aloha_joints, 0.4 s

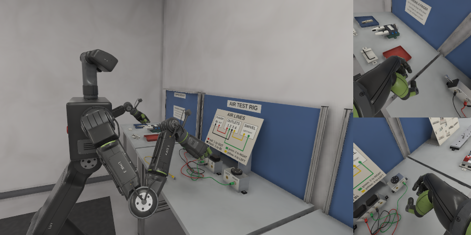R joints 23 39 -6 135 26 -101 108, 478 -264 223, 57 50 -66, 49 -84 -21, 12, tips 17 28 107, 17 67 108, 6 43 74, -10 40 66, -22 39 60. L joints -15 60 35 115 55 -69 88, 457 480 204, 57 -49 -66, -48 -85 21, 12, tips 17 -28 106, 18 -66 107, 6 -44 74, -10 -40 66, -22 -40 59. Torso joints 471. Base. Camera 15 -928 535, 43 88 -18, 90 -43 4
[-0.265, 1.039, 0.608, 2.006, 0.964, -1.196, 1.529, 0.13, 0.017, -0.028, 0.106, 0.018, -0.066, 0.107, 0.006, -0.044, 0.074, -0.010, -0.040, 0.066, -0.022, -0.040, 0.059, 0.399, 0.681, -0.102, 2.359, 0.453, -1.770, 1.878, 0.12, 0.017, 0.028, 0.107, 0.017, 0.067, 0.108, 0.006, 0.043, 0.074, -0.010, 0.040, 0.066, -0.022, 0.039, 0.060, 0.471, 0.000, 0.000, 0.000]

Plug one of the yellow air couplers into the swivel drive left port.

[-0.266, 1.038, 0.610, 2.005, 0.965, -1.196, 1.528, 0.13, 0.017, -0.027, 0.106, 0.018, -0.066, 0.107, 0.006, -0.044, 0.074, -0.010, -0.040, 0.065, -0.021, -0.039, 0.059, 0.400, 0.681, -0.103, 2.361, 0.452, -1.772, 1.879, 0.13, 0.017, 0.027, 0.106, 0.017, 0.067, 0.107, 0.006, 0.043, 0.074, -0.010, 0.040, 0.066, -0.021, 0.039, 0.060, 0.471, 0.001, -0.123, 0.000]
